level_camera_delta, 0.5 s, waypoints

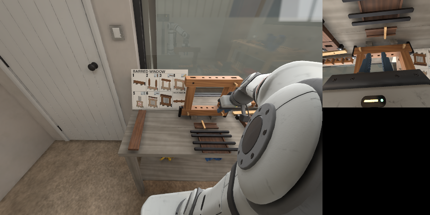R 316 365 442, 2 87 49, -100 1 2, 26. Base. Camera 1312, 0 62 79, 100 0 0

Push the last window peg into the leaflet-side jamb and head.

R459616520499500501500 B500500500
